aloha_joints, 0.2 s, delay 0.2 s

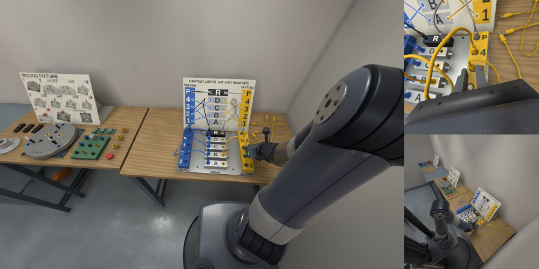R joints 24 20 129 95 28 -132, 422 -47 79, 63 23 -74, 34 -94 0, 20. Torso joints 502. Base. Camera 17 158 662, 63 4 -78, 6 -100 0
[0.420, 0.353, 2.259, 1.665, 0.489, -2.299, 0.18, 0.502, 0.000, 0.000, 0.000]

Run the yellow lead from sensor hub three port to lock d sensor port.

[0.445, 0.166, 2.226, 1.080, 0.488, -1.670, 0.18, 0.502, 0.000, 0.000, 0.000]
